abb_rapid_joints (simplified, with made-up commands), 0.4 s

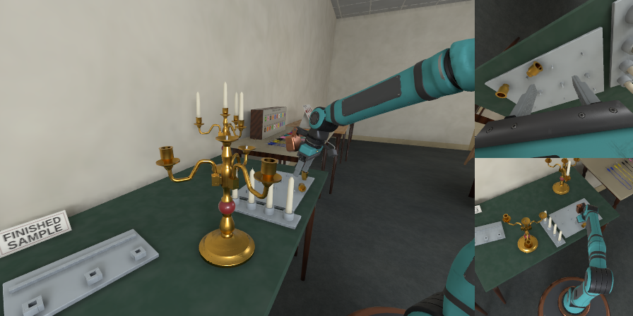R joints 14 -11 122 10 52 -30, 577 -102 117, 30 6 -95, -20 98 0, 70. Base. Camera 67 605 411, 77 -58 -28, -60 -80 1
MoveAbsJ [14.4,-10.5,122.3,9.5,52.3,-30.4], v10, fine, tool0;
g_MoveTo 70.0;
Set_base [0.0,0.0,0.0];

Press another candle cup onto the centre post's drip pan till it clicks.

MoveAbsJ [9.7,-14.7,131.1,-10.0,32.4,16.5], v200, fine, tool0;
g_MoveTo 48.1;
Set_base [0.0,-0.1,0.0];
